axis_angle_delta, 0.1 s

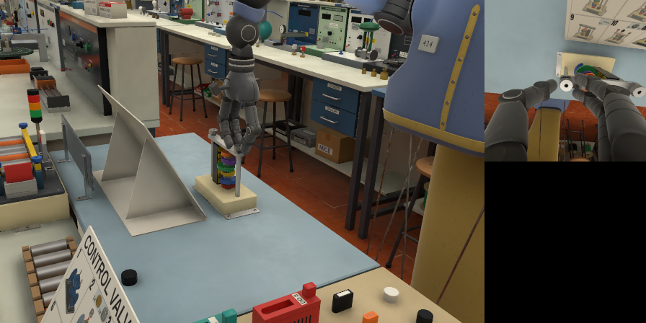R 667 -145 188, -1 0 -100, 4 -100 0, 28, tips 0 -26 176, 15 25 178, -15 25 178. Base. Camera 1208 801 567, -47 -80 -37, -87 49 3

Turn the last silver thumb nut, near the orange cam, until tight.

position: -0.1 -0.1 0.1; rotation: 0.00 0.00 1.00 24.0; gripper: 2.8; thumb: 0.0 0.0 0.0; index: 0.0 0.1 -0.1; middle: 0.0 0.0 0.0
